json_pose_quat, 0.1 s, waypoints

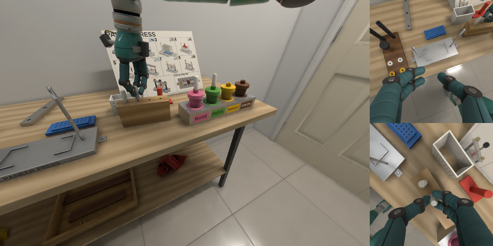R 576 -73 115, 10 11 -99, 74 -68 0, 2, tips 0 -9 145, 12 10 146, -12 11 146. L 437 250 233, 37 -16 -91, -40 -92 -1, 24, tips 0 21 145, 12 -20 147, -12 -20 146. Base. Head -27 36. Camera 186 -40 255, 72 -37 -59, -46 -89 0
{"right": {"position": [0.576, -0.073, 0.115], "rotation": [0.032, -0.913, -0.401, -0.071], "gripper": 0.002, "thumb": [0.000, -0.009, 0.145], "index": [0.012, 0.010, 0.146], "middle": [-0.012, 0.011, 0.146]}, "left": {"position": [0.437, 0.250, 0.233], "rotation": [0.039, 0.957, -0.201, 0.203], "gripper": 0.024, "thumb": [0.000, 0.021, 0.145], "index": [0.012, -0.020, 0.147], "middle": [-0.012, -0.020, 0.146]}, "base": [0.000, 0.000, 0.000], "head": [-0.479, 0.629]}

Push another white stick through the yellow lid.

{"right": {"position": [0.576, -0.073, 0.162], "rotation": [0.033, -0.915, -0.395, -0.071], "gripper": 0.000, "thumb": [0.000, -0.004, 0.143], "index": [0.012, 0.006, 0.145], "middle": [-0.012, 0.005, 0.144]}, "left": {"gripper": 0.023, "thumb": [0.000, 0.020, 0.145]}, "head": [-0.469, 0.629]}
